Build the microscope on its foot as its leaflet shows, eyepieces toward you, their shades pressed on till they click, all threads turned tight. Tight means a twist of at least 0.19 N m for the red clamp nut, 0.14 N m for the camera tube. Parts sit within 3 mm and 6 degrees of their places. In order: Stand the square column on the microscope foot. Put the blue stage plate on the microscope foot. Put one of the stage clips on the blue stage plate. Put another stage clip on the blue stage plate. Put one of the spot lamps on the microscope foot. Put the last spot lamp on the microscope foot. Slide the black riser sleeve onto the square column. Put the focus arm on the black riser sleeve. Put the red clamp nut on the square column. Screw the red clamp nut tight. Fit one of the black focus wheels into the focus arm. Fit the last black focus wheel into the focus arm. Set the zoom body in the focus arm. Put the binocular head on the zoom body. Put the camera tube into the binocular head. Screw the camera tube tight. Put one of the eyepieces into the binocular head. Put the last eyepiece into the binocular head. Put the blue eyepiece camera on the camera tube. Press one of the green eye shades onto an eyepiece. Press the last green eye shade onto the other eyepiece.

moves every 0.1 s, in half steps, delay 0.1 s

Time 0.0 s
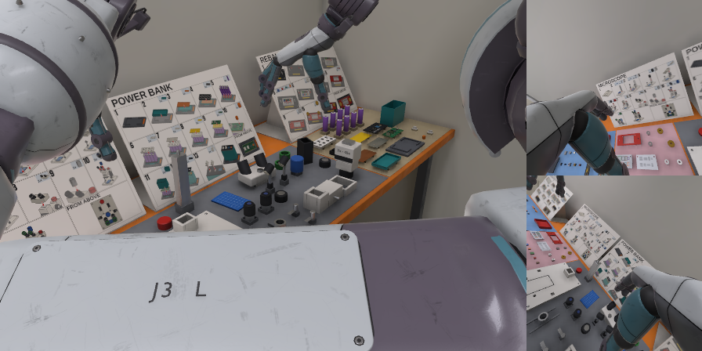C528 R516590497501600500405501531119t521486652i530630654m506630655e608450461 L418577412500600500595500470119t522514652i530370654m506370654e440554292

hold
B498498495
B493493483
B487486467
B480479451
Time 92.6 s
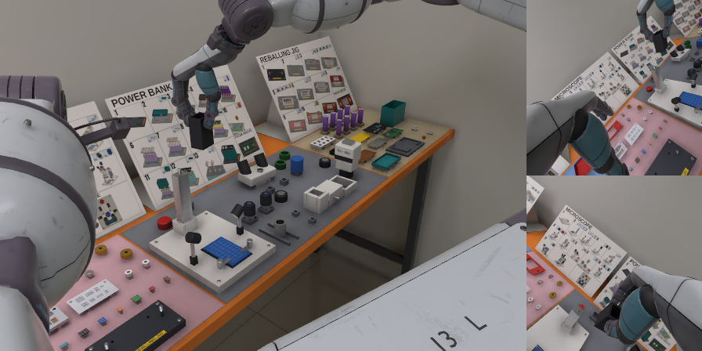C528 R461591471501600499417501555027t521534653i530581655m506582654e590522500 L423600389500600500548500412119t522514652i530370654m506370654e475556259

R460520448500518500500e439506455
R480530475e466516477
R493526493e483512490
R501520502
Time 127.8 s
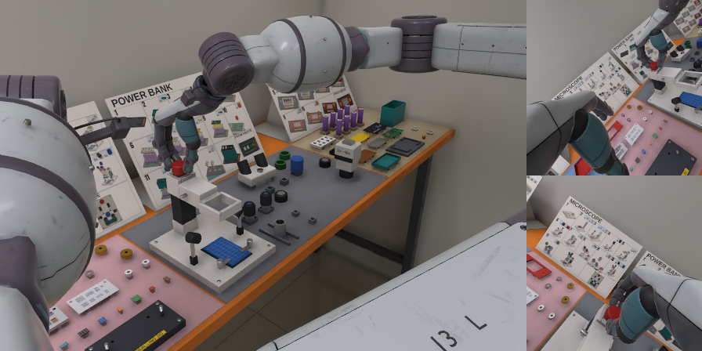C528 R453610460497600499425498566025t521537653i531583654m506581655e578558494 L423600389500600500548500412119t522514652i530370654m506370654e475556259

R496496498503580500500t500500499i501500500m500501500
R497498500503552500500t500500499i500501500e454498457
R500498500t501500500i500501500m500501500
R501498502503488498500t501500500i500502500m500501500
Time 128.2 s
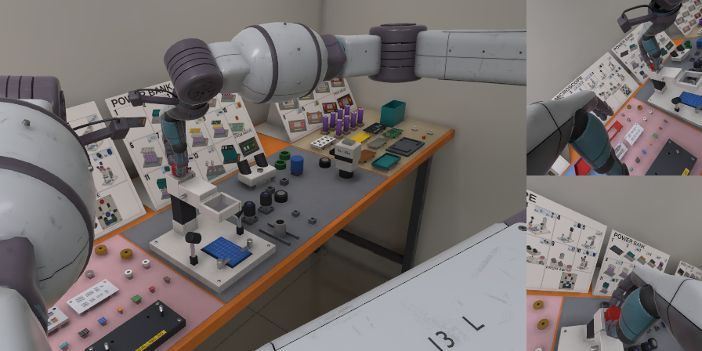C528 R452610460497600501473498596028t521534652i531584654m506583655e565559483 L423600389500600500548500412119t522514652i530370654m506370654e475556259

R503498500502456499500t501499500i500502500m500502500
R504500502502428499500t500497500i500503500m500503500e556494554
R504500502502408499500i500502500
R504500502500400500500i499500500e576500561
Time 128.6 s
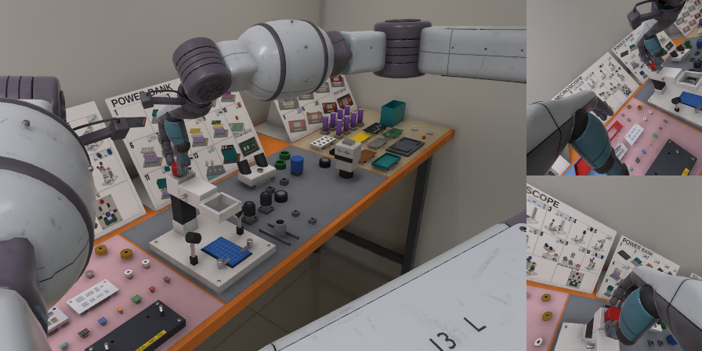C528 R452610460498600502441497581033t522532653i531586654m506585655e575558492 L423600389500600500548500412119t522514652i530370654m506370654e475556259

R504500502498398501500t500498500m500501500
R504500502498404501500e561484545
R503502500498414501500
R501498502497422500500
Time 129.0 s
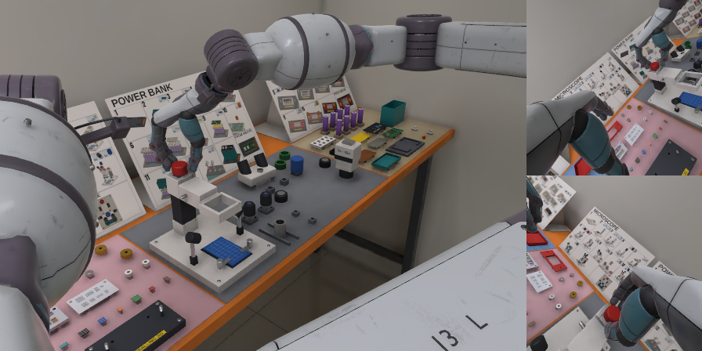C528 R453610460498600502403498524036t521530653i530586654m506586655e586555500 L423600389500600500548500412119t522514652i530370654m506370654e475556259

R501500502497424500500
R500498503497426500500
R498500501497428500500e491522491
R500502500497428500500
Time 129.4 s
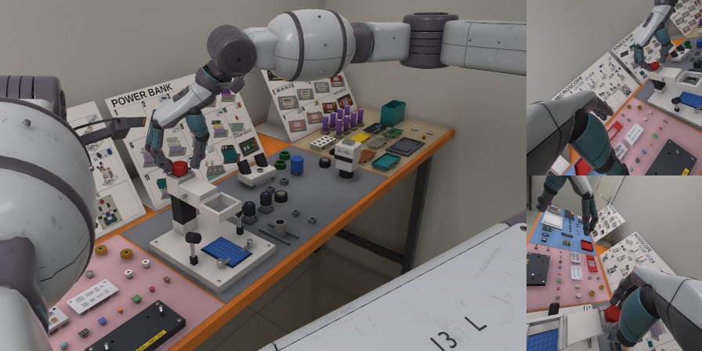C528 R453610460499600501404499471036t521530653i530586654m506586655e587559500 L423600389500600500548500412119t522514652i530370654m506370654e475556259

R498500501499426498500
R498502501499422498500e452510463
R498500501499418498500
R498498501502414499500m500498499
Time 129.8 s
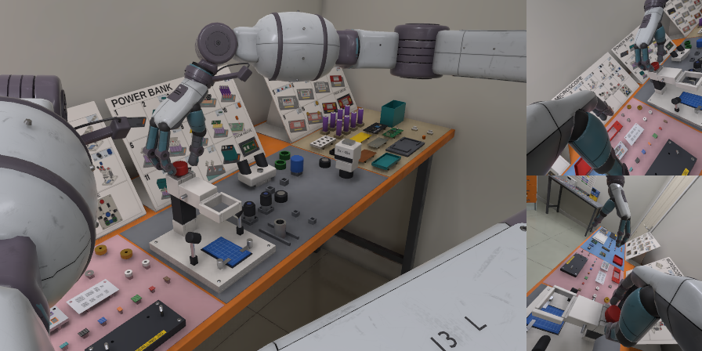C528 R453611461499600500432499426036t521530653i530586654m506586655e578562493 L423600389500600500548500412119t522514652i530370654m506370654e475556259

R497500500500418497500t500504500i500501500m500494499e416492427
R496500498500428497500i500501500
R499498498500454497500i500501500m500500501
Rt500503500m500502500
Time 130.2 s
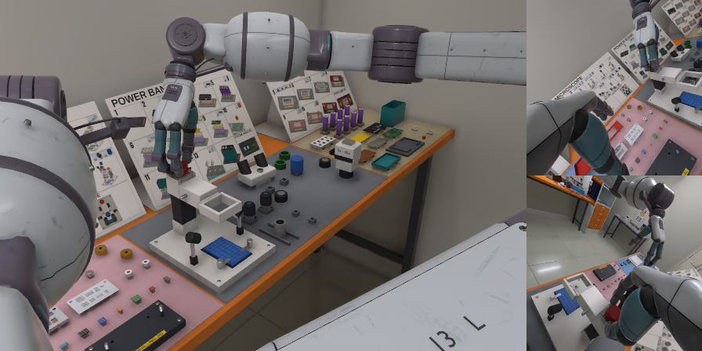C528 R453610461499600499480499402031t522533653i530587654m506582654e563560481 L423600389500600500548500412119t522514652i530370654m506370654e475556259

Rt500499500m500499500
Rt501507499i500494499m500495499
Rt501516496i500488498m500492498
Rt502520494i500486497m501492497
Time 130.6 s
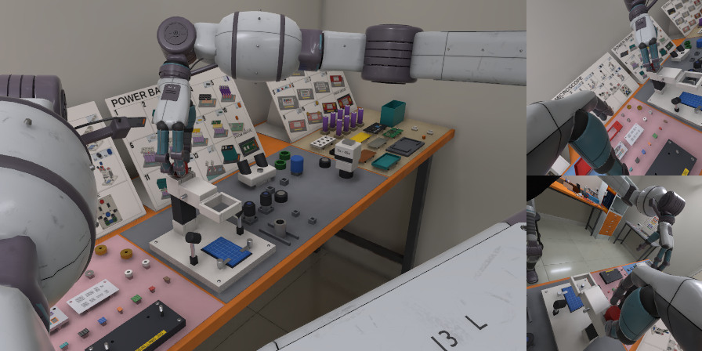C528 R453610461500600500483500401027t522535653i530584654m506582655e563560480 L423600389500600500548500412119t522514652i530370654m506370654e475556259

R499502498500502500500t501514496i500493498
R500500500500524500500t501514496i499492498m501492497
R502500499500550500500e554510552
R503500500498572501500t501517496i499491498m500491498e578506572
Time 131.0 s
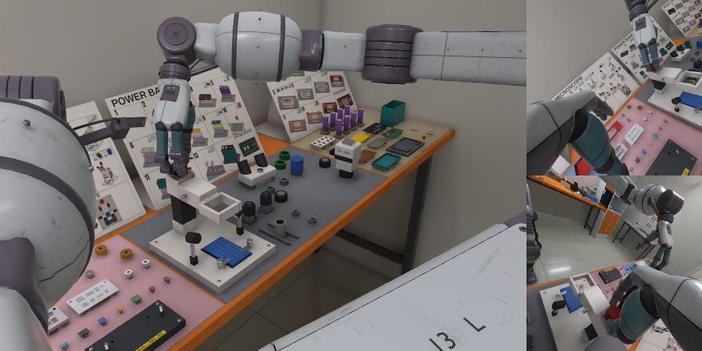C528 R453610461500600500473500404025t522536652i530582654m506582654e568561485 L423600389500600500548500412119t522514652i530370654m506370654e475556259

R503500500498584504500t501519494i500490497m500491497e586490576
R502500499498586504500t502521494i500488497m500490497
R502500496498580504500t502520494i500489497e564470552
R501500494498574504500t501518495m501491497
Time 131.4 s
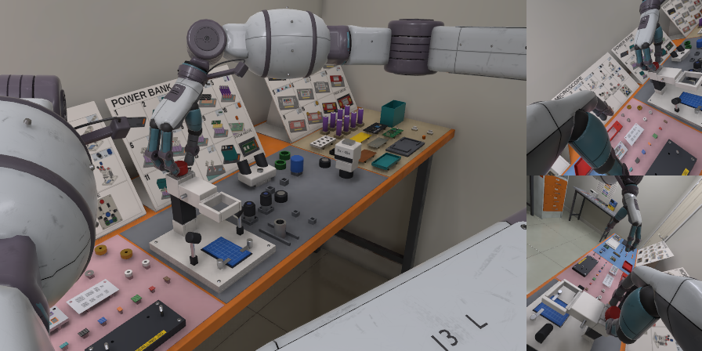C528 R453610460500600501425500434024t522537652i530582654m505581655e582557497 L423600389500600500548500412119t522514652i530370654m506370654e475556259

R500500497498570504500i499490498
R499500498498568504500t501517495i499491498e524480517
R499502498497568502500e515518507
R499502498498572501500t501516495m500492497e505556497
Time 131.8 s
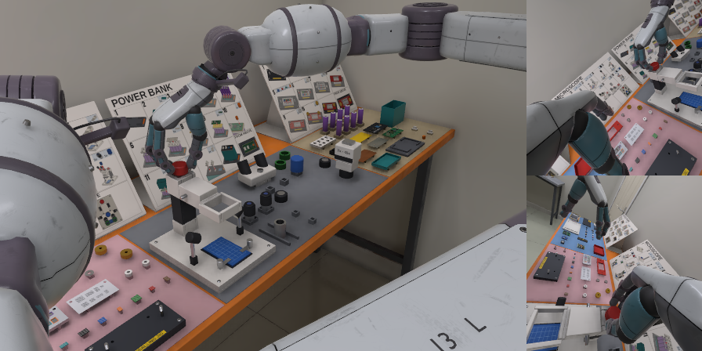C528 R453610460499600500402499478025t522537653i530582654m506581655e588554501 L423600389500600500548500412119t522514652i530370654m506370654e475556259

R499502498500580503500t501516496i500492498e492556489
R498502497501588502500t501515496
R496502498501594502500
R496502498501598502500e441496459
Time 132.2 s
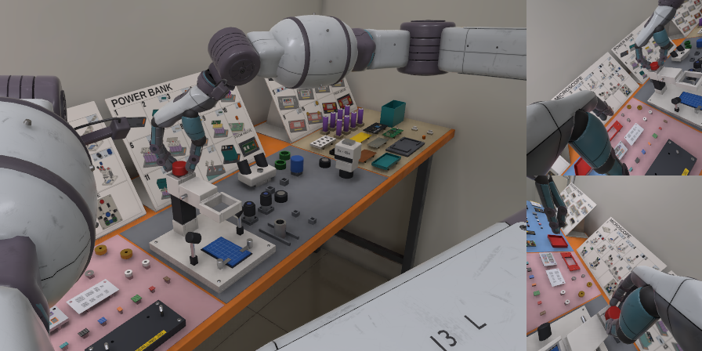C528 R453610460498600499406498535025t522537653i530582654m506581655e583561497 L423600389500600500548500412119t522514652i530370654m506370654e475556259

R494502499501600502500
R494502499502600499500t500510497i500495498m500495498e421498434
R496500501502590499500t500503500i500498500m500498500
R497500500502570499500t500499500i500501500m500501500
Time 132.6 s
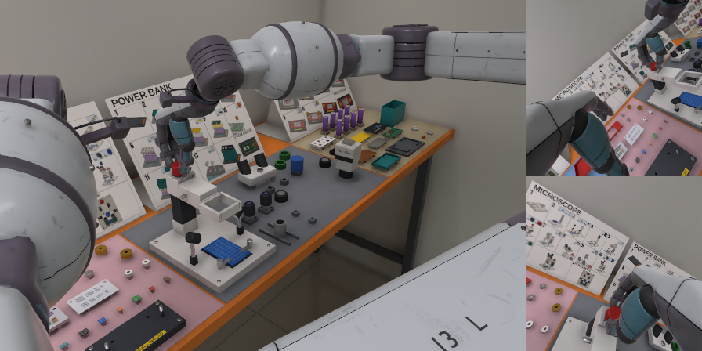C528 R452610460497600500451499587025t522536653i530582654m505581655e569562486 L423600389500600500548500412119t522514652i530370654m506370654e475556259

R499500498503540498500
R500502500503510498500i500501500m500501500
R501502502502474499500t501500500i500501500m500501500e518490522
R504502502502442499500t501498500i500503500m500503500
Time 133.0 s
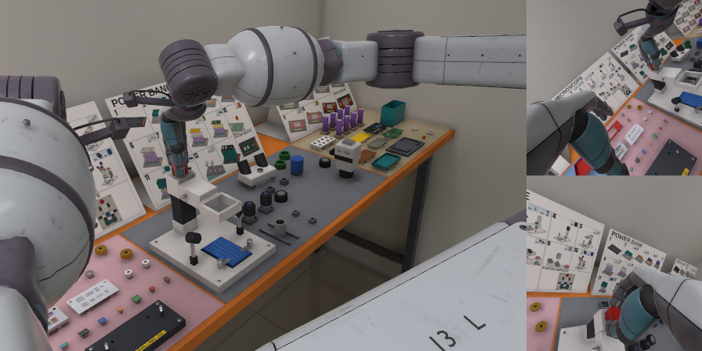C528 R452610460498600501471498596029t521534653i530584654m505583655e566562484 L423600389500600500548500412119t522514652i530370654m506370654e475556259

R505500504502418499500t501497500i500503500e567492563
R504500502500404500500i500502500
R504498502500398500500t500499500i500499500e577498560
R506500501497400500500t499499500i500499500m500501500e568494550
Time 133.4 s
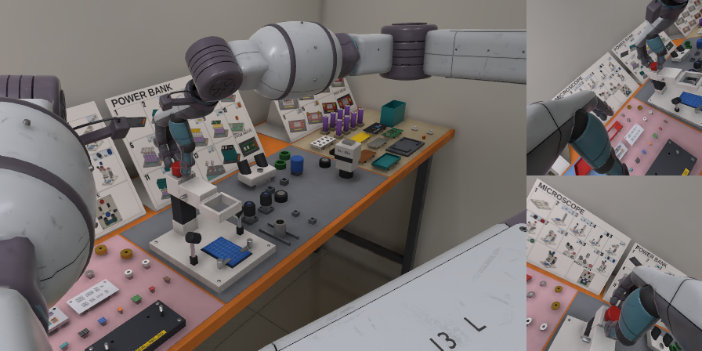C528 R452611460499600502422498563034t522532653i530586654m505586655e580561495 L423600389500600500548500412119t522514652i530370654m506370654e475556259

R504498502497410500500t499499500e552484539
R502500503498418501500t499498500i500501500
R500498503498422501500
R500498503497426500500e511510505
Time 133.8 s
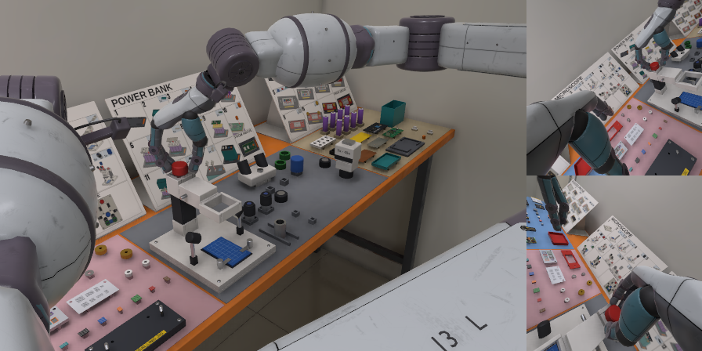C528 R453611460499600502401499511035t522531653i530586654m505587655e586559500 L423600389500600500548500412119t522514652i530370654m506370654e475556259

R501498504497428500500
R500500503497428500500
R498502501497426500500
R497500502499426498500
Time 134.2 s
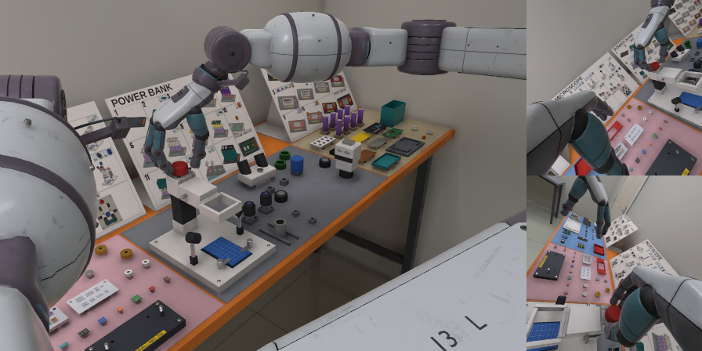C528 R453611460499600501408499460036t521530653i530586654m505587655e586562499 L423600389500600500548500412119t522514652i530370654m506370654e475556259

R498500501499422498500e445500461
R498500501500418497500
R497496502500416497500t500502500i499499500m500496499
R497500500500422497500t500504500i499501500m500494499e419484428
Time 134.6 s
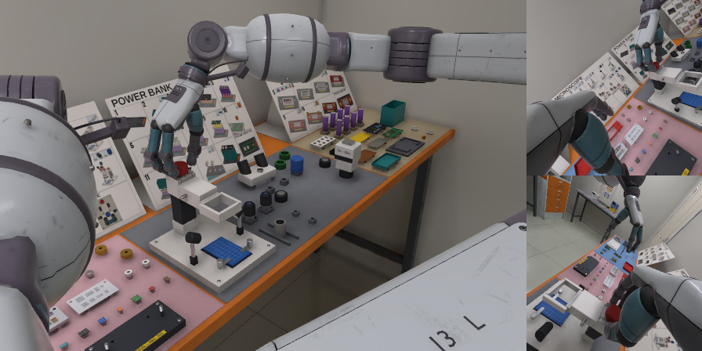C528 R453611461499600501443500418037t521530653i530587654m505587655e576563492 L423600389500600500548500412119t522514652i530370654m506370654e475556259

R499500498500436497500
R500498500500464497500t500504500m500495500
R500498500502496499500t500503500m501501500
R501498502502530499500t500499500m501500500
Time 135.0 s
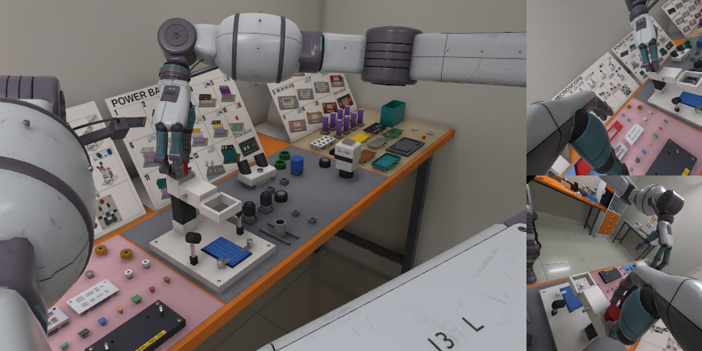C528 R453611461500600500483500401030t522534653i529587654m505581654e563561481 L422600389500600500548500412119t522514652i530370654m506370654e475556259

R503500500500558500500t500506498i500495499m500498499e559508559
R503500500498576501500t501512497i500492499m500495499
R503498498497586502500t502517496i500489498m500493498e585488574
R502498496497584502500t502517495i500489497m501492497
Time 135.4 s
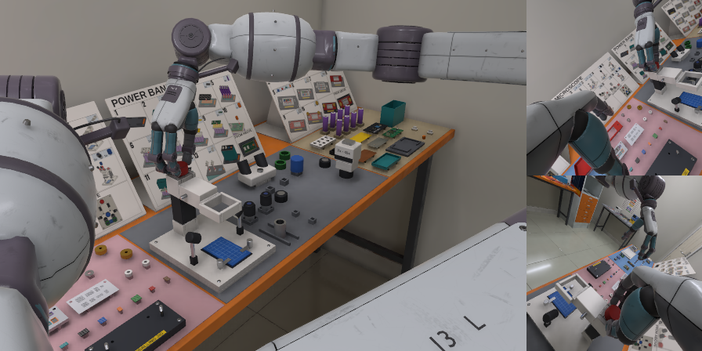C528 R453611461501600501451501413027t521536652i530585654m506581654e572562489 L423600389500600500548500412119t522514652i530370654m506370654e475556259

R502498496498576504500t503519494i500488497
R502500496498572504500t503520494m500492497e548468537
R500498497498570504500t503521494i499487497m500490497
R499500496498570504500e523496515
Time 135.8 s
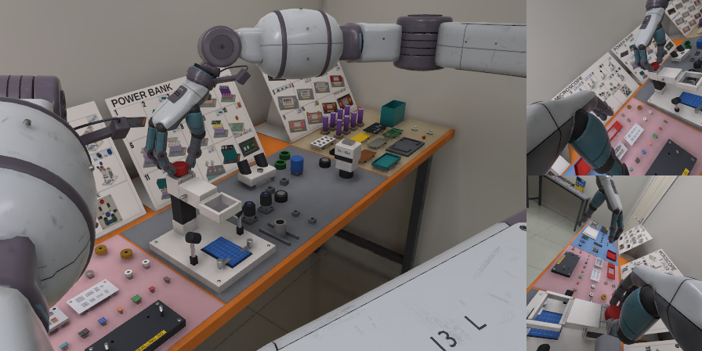C528 R453611461500600500412500453024t521537652i530584654m506580654e585556499 L423600389500600500548500412119t522514652i530370654m506370654e475556259

R499500496500570503500m501491497e512536503
R500500497500572503500
R498500497500576503500t503518495i500488497m501492497
R498500497500580503500t503517495i500489497
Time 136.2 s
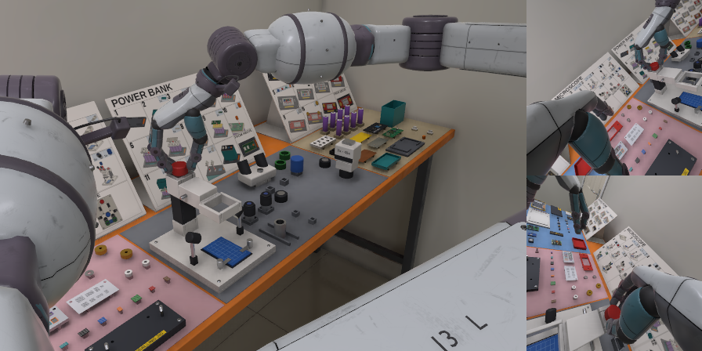C528 R453611460499600500400499508024t521537652i530584654m506580654e587558500 L423600389500600500548500412119t522514652i530370654m506370654e475556259

R498500497500588500500t502516495i500490497m500493497
R496500498500596500500t502516496e441498459
R495500496501602502500
R494500499503600500500t501510498i499494499m501496499e422498435
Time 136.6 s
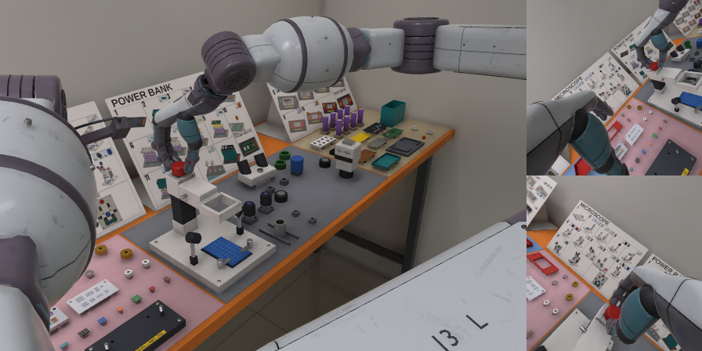C528 R453611460497600499425499566024t521537652i530583654m505579654e577559493 L423600389500600500548500412119t522514652i530370654m506370654e475556259

R496500498502588499500t500503499i500499500m500499500
R497500500503568498500t501500500i500501500m500501500
R499500498503538498500t501500500
R499500498503506498500t501500500i500501500m500501500
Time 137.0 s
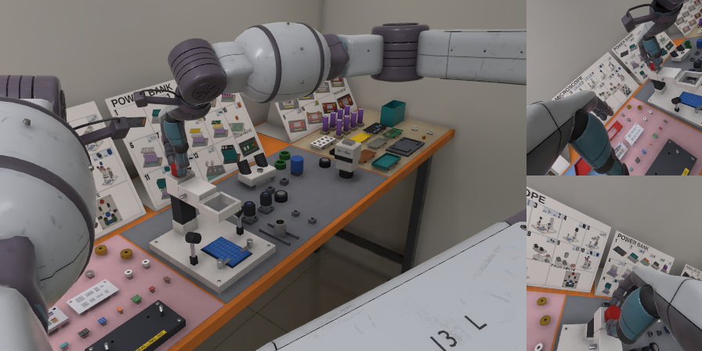C528 R452611460497600500471499596027t520535653i530585654m505581655e565560483 L423600389500600500548500412119t522514652i530370654m506370654e475556259

R501500502502470499500t501499500i500501500m500501500e522490524
R503500500503440500500t501498500i500503500m500503500
R504500502502418499500t500497500i500503500e566490561
R504500502500404500500i500501500
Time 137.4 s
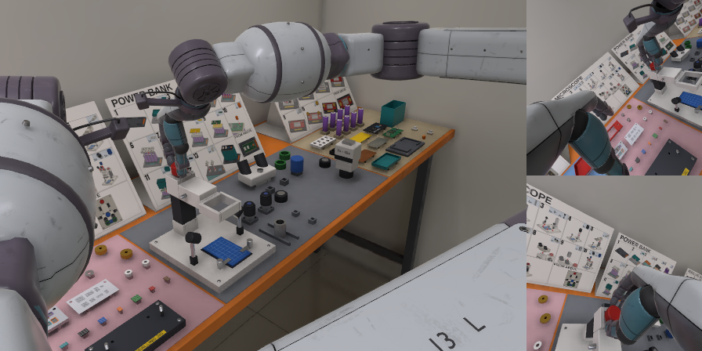C528 R452611460498600502447497585031t522533653i530587654m505583655e573559490 L423600389500600500548500412119t522514652i530370654m506370654e475556259

R504498502500400500500t500498500m500502500e577496560
R504500502498402501500i500499500m500502500e568490550
R501496502498410501500t500498500i500499500
R502500503497418500500m501501500e534498523
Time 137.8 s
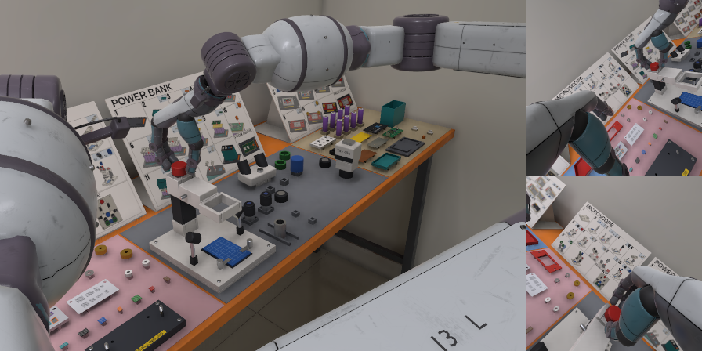C528 R453611460499600502405498531035t521531653i530587654m505586655e585557499 L423600389500600500548500412119t522514652i530370654m506370654e475556259

R500500503497422500500
R501500504497426500500
R500500503497428500500
R500500503497428500500
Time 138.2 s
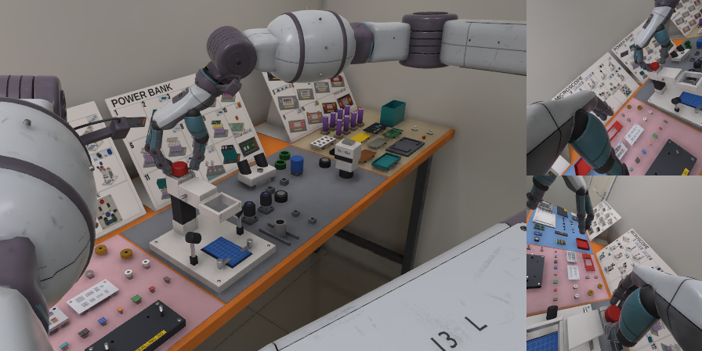C528 R453611460499600501403499477036t521530653i530586654m506586655e587559500 L423600389500600500548500412119t522514652i530370654m506370654e475556259

R500500503499426498500e471524477
R500500503499426498500e459512470
R497500500499420498500e443502458
R498500501500414497500
